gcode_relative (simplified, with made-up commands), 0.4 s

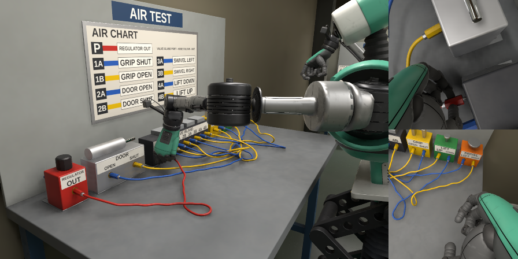R 309 -423 283, -18 40 -90, 93 -21 -29, 20, tips 16 22 106, 17 72 108, 6 43 74, -10 40 66, -22 40 59. L 662 181 35, 34 -55 -76, 8 -79 61, 1, tips 16 -35 105, 19 -57 108, 7 -45 63, -10 -43 56, -22 -42 51. Base. Camera 35 917 404, 54 -80 -27, -83 -56 0

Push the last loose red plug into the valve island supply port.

T1 G91 G1 X0.0 Y0.0 Z0.0 A0.0 B0.0 C0.0 S20.6
T2 G91 G1 X4.1 Y0.8 Z1.0 A0.0 B0.0 C0.0 S0.0
